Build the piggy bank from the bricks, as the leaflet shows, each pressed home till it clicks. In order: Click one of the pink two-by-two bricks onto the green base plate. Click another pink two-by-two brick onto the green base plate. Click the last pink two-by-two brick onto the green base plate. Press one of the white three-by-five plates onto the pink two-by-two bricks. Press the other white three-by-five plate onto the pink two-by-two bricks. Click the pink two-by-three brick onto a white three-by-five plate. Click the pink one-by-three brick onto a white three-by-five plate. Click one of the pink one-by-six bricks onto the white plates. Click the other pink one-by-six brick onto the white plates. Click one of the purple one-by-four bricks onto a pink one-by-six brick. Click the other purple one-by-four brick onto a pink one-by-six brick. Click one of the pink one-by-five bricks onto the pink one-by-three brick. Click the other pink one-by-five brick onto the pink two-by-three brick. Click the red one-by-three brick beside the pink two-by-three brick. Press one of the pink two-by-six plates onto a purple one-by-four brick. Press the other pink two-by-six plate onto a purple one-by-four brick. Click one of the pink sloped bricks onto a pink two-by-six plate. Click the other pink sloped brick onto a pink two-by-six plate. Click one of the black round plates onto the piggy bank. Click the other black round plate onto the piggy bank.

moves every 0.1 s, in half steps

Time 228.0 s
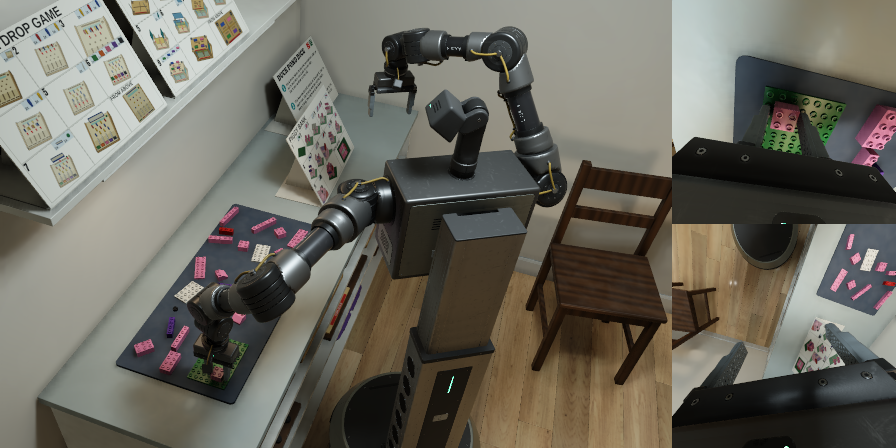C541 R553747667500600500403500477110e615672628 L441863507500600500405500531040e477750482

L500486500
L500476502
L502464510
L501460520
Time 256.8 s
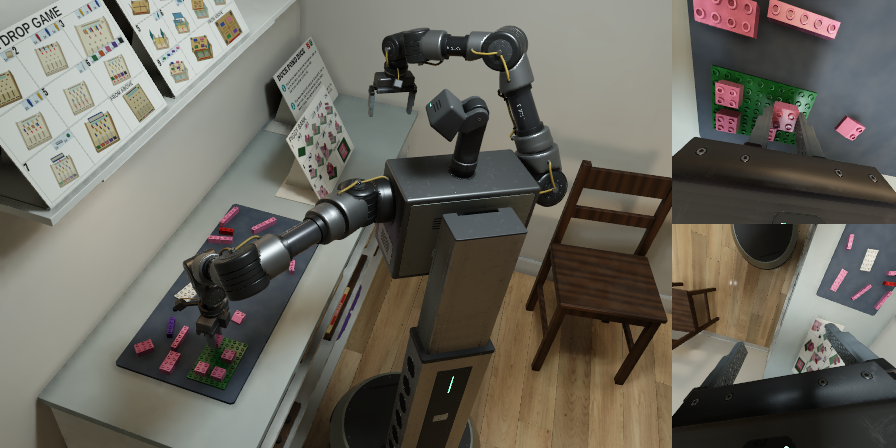C541 R553747667500600500403500477110e615671628 L435857529500600500528500596031e463747492

L493524476498504502500
L498522490
L500516498500502500500
L500508500
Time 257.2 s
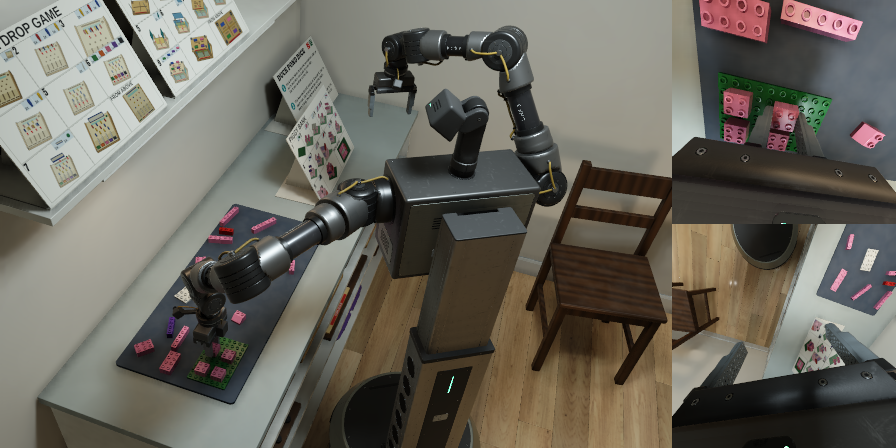C541 R553747667500600500403500477110e615671628 L434861526500600500530500595031e463749492

hold
hold
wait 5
L500502502
L500504502
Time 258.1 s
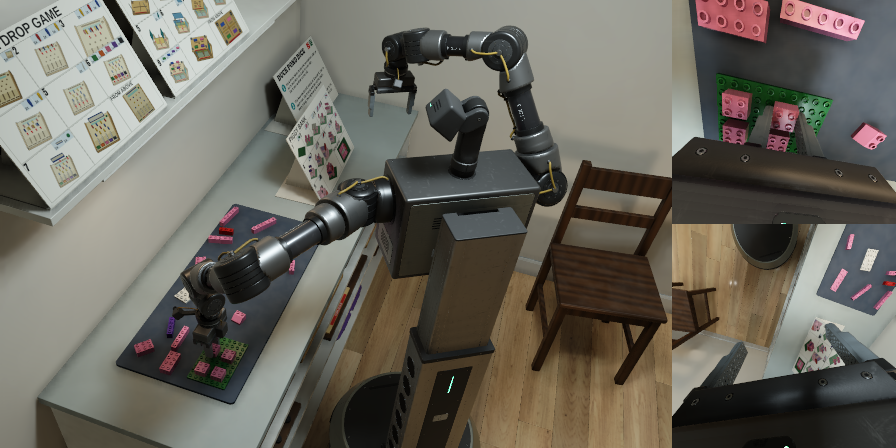C541 R553747667500600500403500477110e615671628 L434862526500600500530500595031e463749492

hold
L500502500
L502502500
L502504500
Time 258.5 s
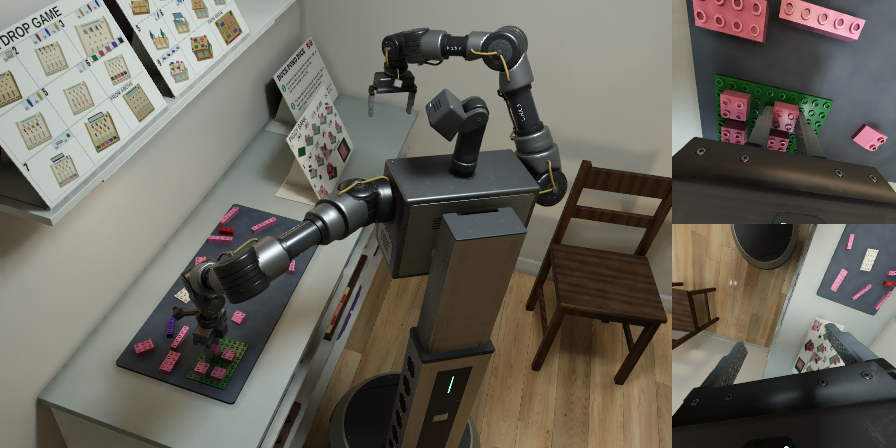C541 R553747667500600500403500477110e615671628 L434862526500600500530500595031e462750493

L500508500e500510498
L500512500e500514502
L500516500e500514500
L500520500
